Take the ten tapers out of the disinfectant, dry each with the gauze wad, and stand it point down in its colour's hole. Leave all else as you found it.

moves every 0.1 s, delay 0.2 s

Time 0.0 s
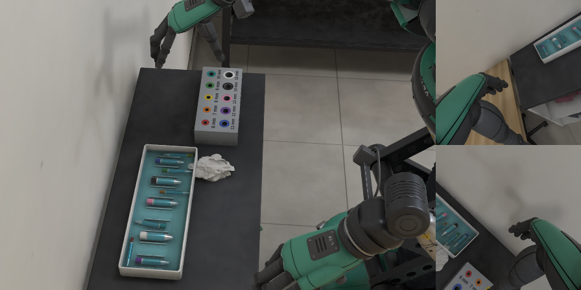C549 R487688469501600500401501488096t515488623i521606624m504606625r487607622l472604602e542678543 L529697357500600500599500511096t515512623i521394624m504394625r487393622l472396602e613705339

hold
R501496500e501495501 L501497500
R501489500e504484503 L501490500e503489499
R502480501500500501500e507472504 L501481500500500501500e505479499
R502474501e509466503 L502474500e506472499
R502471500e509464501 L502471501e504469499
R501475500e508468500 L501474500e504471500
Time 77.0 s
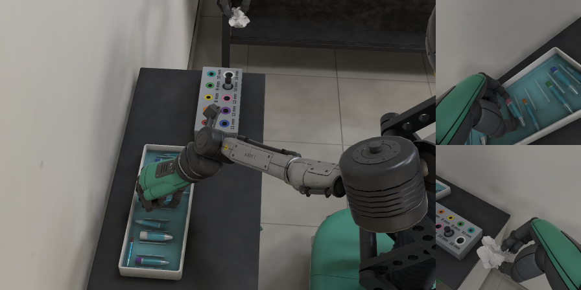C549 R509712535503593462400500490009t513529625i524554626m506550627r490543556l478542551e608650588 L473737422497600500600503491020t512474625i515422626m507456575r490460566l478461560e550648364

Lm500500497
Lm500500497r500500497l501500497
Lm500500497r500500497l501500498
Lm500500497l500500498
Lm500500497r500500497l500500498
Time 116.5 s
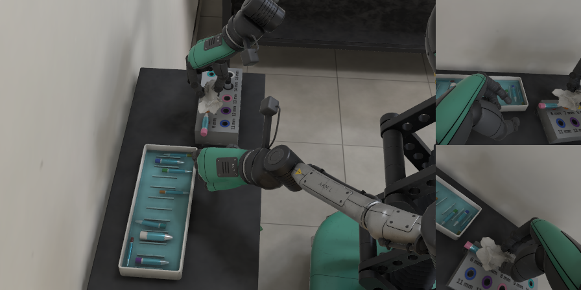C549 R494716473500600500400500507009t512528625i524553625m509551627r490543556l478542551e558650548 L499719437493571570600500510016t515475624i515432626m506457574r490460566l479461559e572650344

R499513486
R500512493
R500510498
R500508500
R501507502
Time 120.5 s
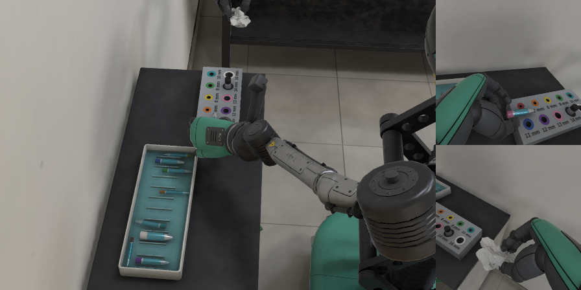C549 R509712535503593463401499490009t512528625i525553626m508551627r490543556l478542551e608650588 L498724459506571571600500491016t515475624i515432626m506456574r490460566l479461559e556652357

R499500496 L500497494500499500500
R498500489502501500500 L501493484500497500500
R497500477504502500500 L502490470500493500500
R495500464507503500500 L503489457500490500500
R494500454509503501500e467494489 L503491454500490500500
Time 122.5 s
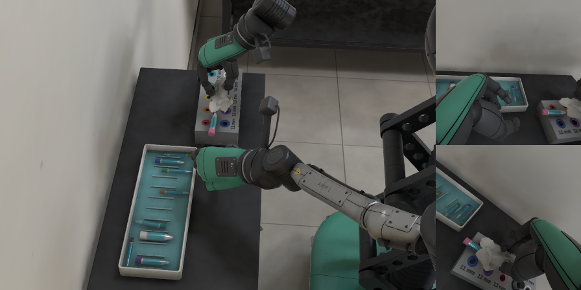C549 R499716477500600500400500506009t512528625i525553626m508551627r490543556l478542551e560649552 L498719437493571570600500509016t515475624i515432626m506456574r490460566l479461559e572650344

R494501473500501500500
R494505469
R496510476
R498513486
R500513493
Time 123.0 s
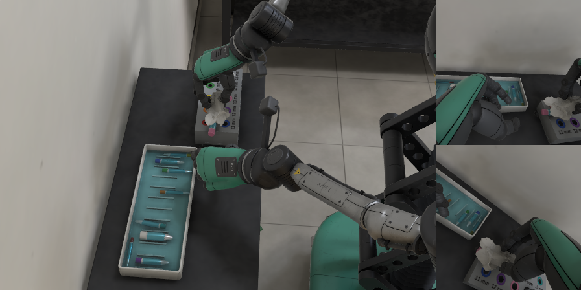C549 R497717467500600500400500507009t512528625i525553626m508551627r490543556l478542551e556650544 L498719437493571570600500509016t515475624i515432626m506456574r490460566l479461559e572650344

R500510498
R500508501
R501507502
R502506502
R505504501
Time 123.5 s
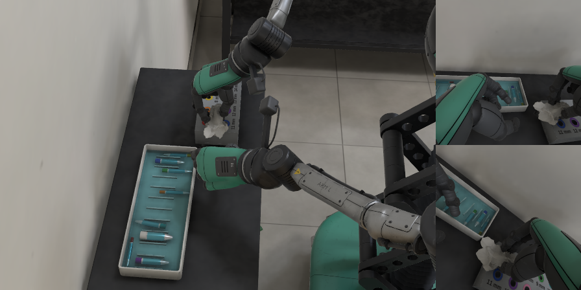C549 R497723465500600500400500507009t512528625i525553626m508551627r490543556l478542551e555653540 L498719437493571570600500509016t515475624i515432626m506456574r490460566l479461559e572650344

R507502500t504521494
R508501500t505524493i497491497m497488494
R509501500t505527492i497489496m497486493
R508500499t505529490i496488495m496485492
R508499499t506531488i496487494m497484490
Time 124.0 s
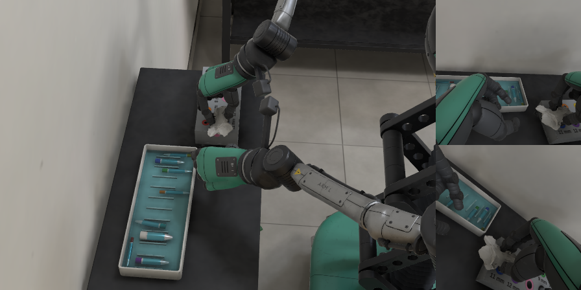C549 R500724465500600500400500507008t512529625i524553626m509550627r490543556l478542551e555654541 L498719437493571570600500509016t515475624i515432626m506456574r490460566l479461559e572650344

R505497500t506534486i496485493m499483489
R502494500t505529489i498488495m498485491
R501492500t504521494i498492497m498488494
R500492500t505517496i497494498m498489495
R500491502t505518495
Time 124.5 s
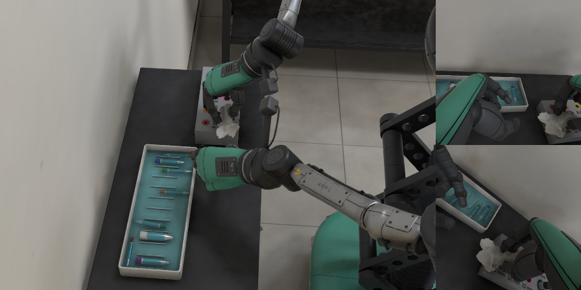C549 R502723465500600500400500507006t511531625i525552625m508551627r490543556l478542551e556653542 L498719437493571570600500509016t515475624i515432626m506456574r490460566l479461559e572650344

R500488506m501489494
R501487514
R502487522
R503492527
R502496526
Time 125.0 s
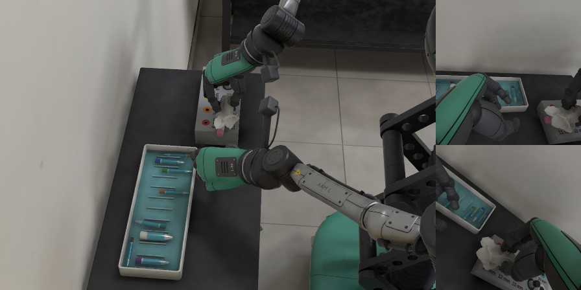C549 R502717468500600500400500507008t512529625i524554626m507551628r490543556l478542551e557651545 L498719437493571570600500509016t515475624i515432626m506456574r490460566l479461559e572650344

R501499516
hold
R500500500
R500500500
R501500502 L500500502
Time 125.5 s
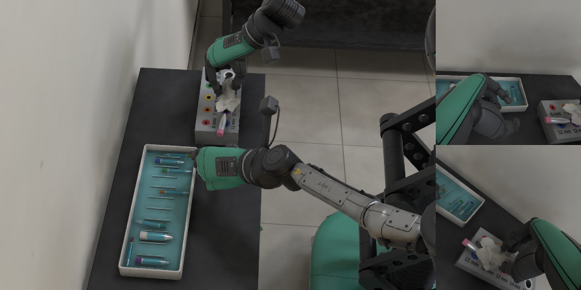C549 R503716477500600500400500507008t512529625i524554626m507551628r490543556l478542551e561649553 L498719437493571570600500509016t515475624i515432626m506456574r490460566l479461559e572650344

R502499512498499500500 L501501510500503500500
R503498525496498500500 L502502519500507500500
R504497541493497500500 L504503532500512500500
R505496553490496500500 L505505540500515499500
R506496558489495500500t504521494i498491496 L504507538500514499500
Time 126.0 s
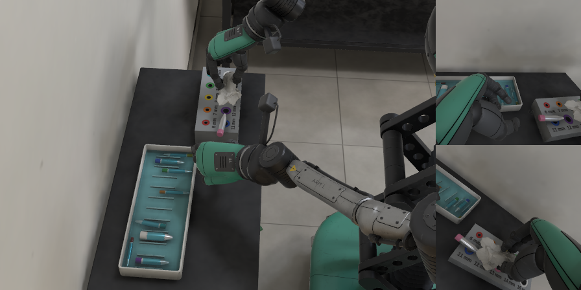C549 R504715483500600496400500505008t512529625i524554626m507551628r490543556l478542551e564649558 L499720442498571571600500503016t515475624i515432626m506456574r490460566l479461559e570650346

R506496559489495500500 L503507531500511500500
R506496558490495500500t505523493i498490496m498487493 L503506521500508500500
R506495557490495500500t505526492i497489496m497486492 L502504514500505500500
R506496557490495499500t506529490i497487495m497484491 L501502506
R505496556490495499500t506531488i497486494m495484490 L501501502
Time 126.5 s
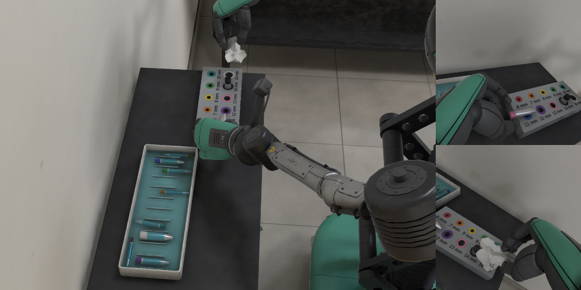C549 R507713512501597478400500497007t511529625i524553626m509551628r490543556l478542551e589649581 L501724458513571569598499482016t515475624i515432626m506456574r490460566l479461559e558650355

R504497547492496499500t507534486i496486493m495482489
R503497534494497500500t508530489i496488495m497483490
R501498518t508527491i497490496m497484491
Rt508519494i500493497m497488493
Rt508517496i498494498m498489494
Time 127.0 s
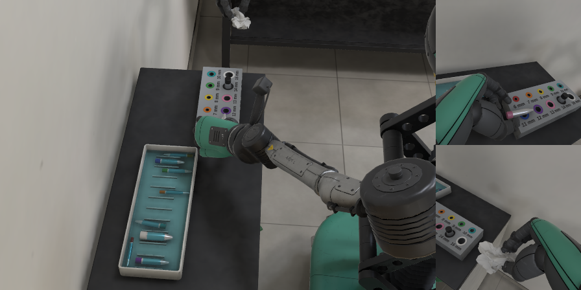C549 R509711535504593463400500490005t508531624i523551625m508551628r490543556l478542551e607649588 L502724459514571569598499481016t515475624i515432626m506456574r490460566l479461559e557650356

R501501499500500500500
hold
R501500500
hold
L500502500
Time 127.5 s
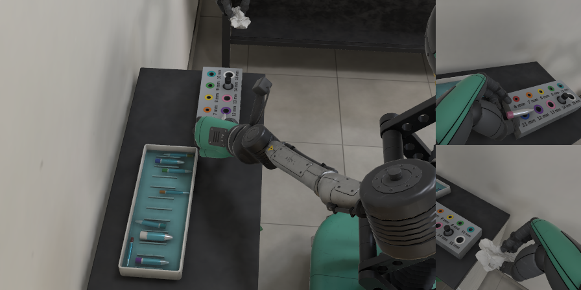C549 R509712535504593463401500490008t511529625i524553626m507551628r490543556l478542551e608649588 L502724459514571569598499481016t515475624i515432626m506456574r490460566l479461559e557650356

L500504499500500501500
L501507499
L501508499500499501500
L501507499
L500506499
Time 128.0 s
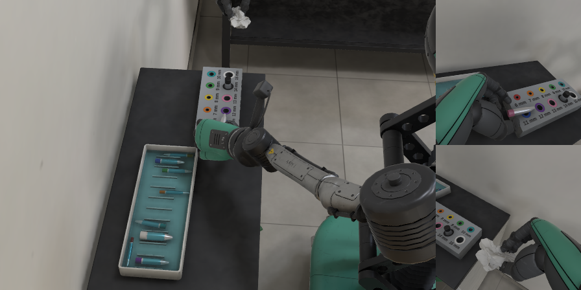C549 R509711535504593463401500490008t511529625i524553626m507551628r490543556l478542551e608649588 L502726459513571569598500481016t515475624i515432626m506456574r490460566l479461559e557652356

L500504500
L501503501
L500501500
L500501500
hold
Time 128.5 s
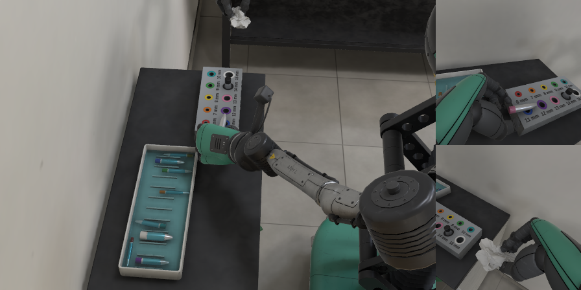C549 R509711535504593463401500490008t511529625i524553626m507551628r490543556l478542551e608649588 L502729459512571569598501482016t515475624i515432626m506456574r490460566l479461559e558656356

hold
Lt500499500i500502500
Lt500495500i500506500
hold
Lt500495500i500506500
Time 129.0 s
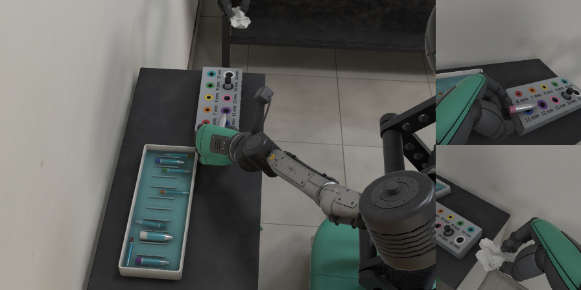C549 R509711535504593463401500490008t511529625i524553626m507551628r490543556l478542551e608649588 L502729459512571570598501482015t515475624i515432626m506456574r490460566l479461559e558656356

Lt500496500i501506500
Lt500496500i501506500
Lt500496500i501506500
Lt500496500i501506500
Lt500496499i501506498
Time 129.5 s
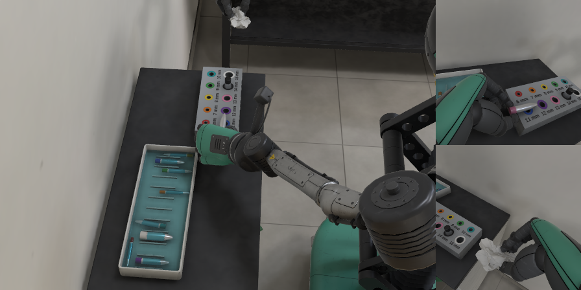C549 R509711535504593463401500490008t511529625i524553626m507551628r490543556l478542551e608649588 L502729459512571570598501482004t515468624i516441626m506456574r490460566l479461559e558656356

Lt501489496i502512495m500500497r500499498l500500498
Lt502483493i503517492r500500497
Lm500500497l501500497
Lt502483495i502515494m500500497r500500497
Lt502489497i501510496m500500497r500500497l501499497
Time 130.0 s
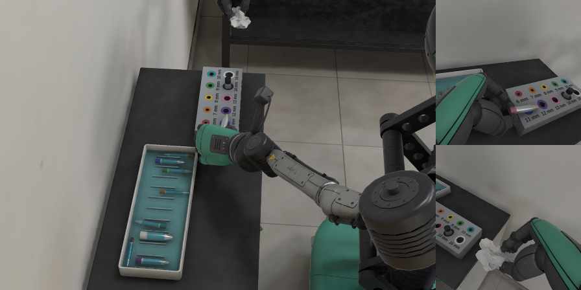C549 R509711535504593463401500490008t511529625i524553626m507551628r490543556l478542551e608649588 L502729459512571570598501482001t515466624i517445625m506456571r490460564l479461558e558656356

Lt502492498i500507498m500500497r500500497
Lm500500497r500500497l500500498
Lm500500497r500500497l500500498
Lm500500497r499499498
hold
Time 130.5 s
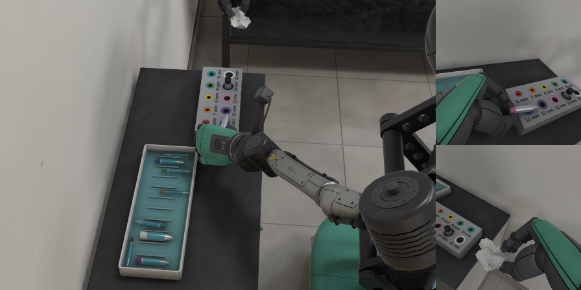C549 R509711535504593463401500490008t511529625i524553626m507551628r490543556l478542551e608649588 L502729459512571570598501482002t515466624i516443626m506456567r491460559l479460554e558656356

Lt502492498m500499498r499499499l500499499
L500499500
L500497500e498494501
Re499496500 L500494500r500498499l500499499
L500490500
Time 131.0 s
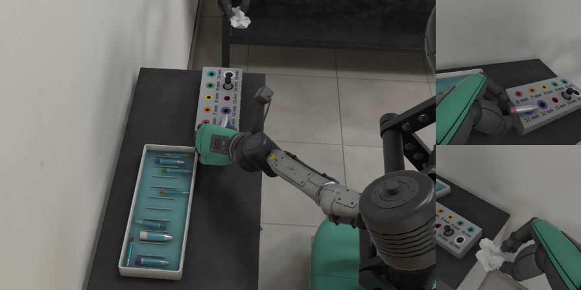C549 R509711535504593463401500490008t511529625i524553626m507551628r490543556l478542551e608649588 L502729459512571570598501482002t515467624i516444626m506455564r490459558l478459552e558656356

L501485501498501500500
L501481502496503501500
L501478507488507503500
Re499500500 L502479510479511506500e480436534
L501479511472515510500t503490497i502510496e482427549
